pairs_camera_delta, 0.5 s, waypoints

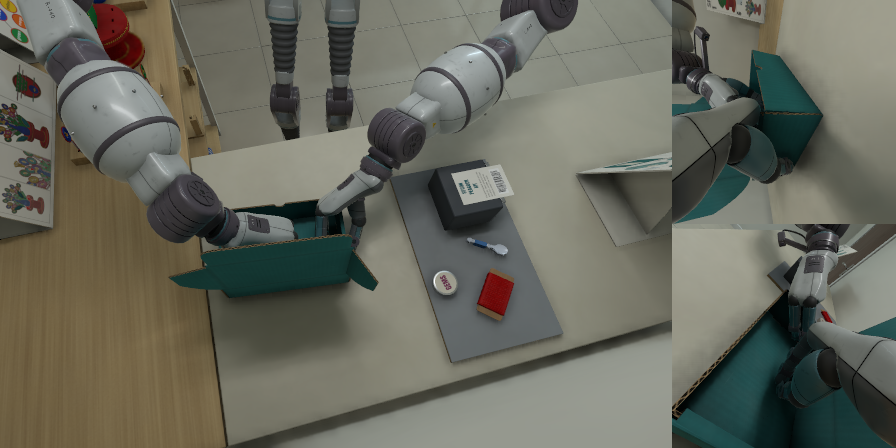R -122 76 823, 1 60 80, 98 -16 10, 0, tips 20 50 153, 30 63 153, 6 63 154. L 19 52 831, 11 93 36, 98 -16 11, 6, tips 22 -48 153, 30 -75 153, 6 -74 155. Base. Camera 1633, 4 -40 -92

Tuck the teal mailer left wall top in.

R: position x=+0 y=+1 z=+6 rotation rx=+0.2 ry=-0.2 rz=+0.0 thumb thumb_x=+0 thumb_y=+2 thumb_z=-1 index index_x=+0 index_y=+2 index_z=+1 middle middle_x=+0 middle_y=+0 middle_z=+0 | L: position x=-1 y=+8 z=+13 rotation rx=-6.6 ry=+1.1 rz=-0.7 grip=-6 thumb thumb_x=+0 thumb_y=-8 thumb_z=-2 index index_x=+0 index_y=+1 index_z=-1 middle middle_x=+0 middle_y=+4 middle_z=-2 | base forward=+0 left=+0 turn_left=+0.0
